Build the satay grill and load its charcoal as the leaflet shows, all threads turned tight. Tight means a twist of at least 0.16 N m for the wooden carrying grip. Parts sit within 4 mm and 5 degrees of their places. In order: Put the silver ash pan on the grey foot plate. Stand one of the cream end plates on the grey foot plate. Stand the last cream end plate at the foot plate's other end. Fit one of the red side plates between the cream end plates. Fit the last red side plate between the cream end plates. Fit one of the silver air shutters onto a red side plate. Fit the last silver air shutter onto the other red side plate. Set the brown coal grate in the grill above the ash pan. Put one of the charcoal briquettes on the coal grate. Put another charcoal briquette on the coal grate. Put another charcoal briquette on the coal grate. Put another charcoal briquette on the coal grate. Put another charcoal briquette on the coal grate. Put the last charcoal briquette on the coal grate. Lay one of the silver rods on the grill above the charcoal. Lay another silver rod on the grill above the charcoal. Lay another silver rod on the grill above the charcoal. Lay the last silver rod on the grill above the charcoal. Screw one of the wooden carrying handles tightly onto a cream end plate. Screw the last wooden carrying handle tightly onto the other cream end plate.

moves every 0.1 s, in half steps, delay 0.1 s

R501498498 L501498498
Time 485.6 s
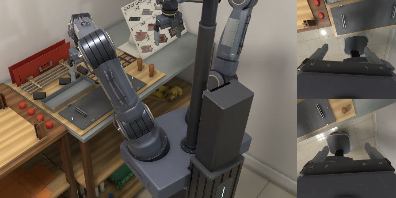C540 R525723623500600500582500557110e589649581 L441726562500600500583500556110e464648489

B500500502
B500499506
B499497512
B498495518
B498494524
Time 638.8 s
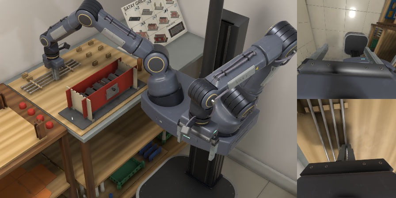C540 R388788636500600500577500436005e443680607 L540726463500600500423500564110e604648504

R520418490
R533408481
R549408473
R563420465
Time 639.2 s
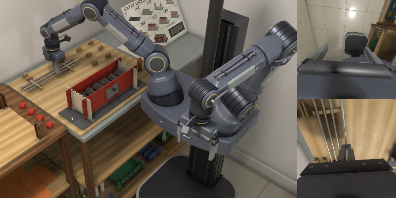C540 R393771633500600500577501436005e454667604 L541726463500600500423500564110e604648504

R575434457
R581446452
R589458450
R593468448
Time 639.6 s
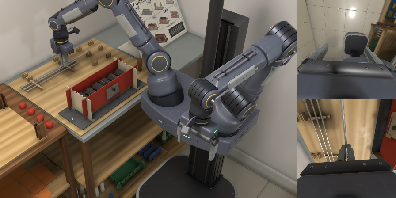C540 R408758624499600500577501436005e472654605 L540726463500600500423500564110e604648504

R594476447
R592482446
R593484445
R595486445
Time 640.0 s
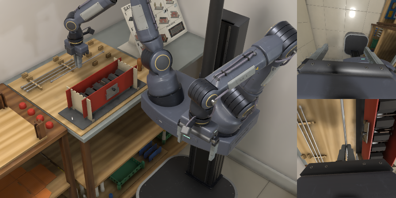C540 R429754612499600501577501436005e492648613 L541726463500600500423500564110e604648504

R594490447
R595492445
R592496446
R584500453
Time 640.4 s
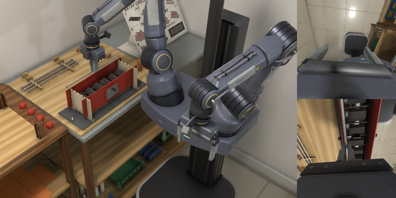C540 R446752602499600501577501436005e509648623 L541726463500600500423500564110e604648504

R565508465
R540514477
R517510489
R505504497
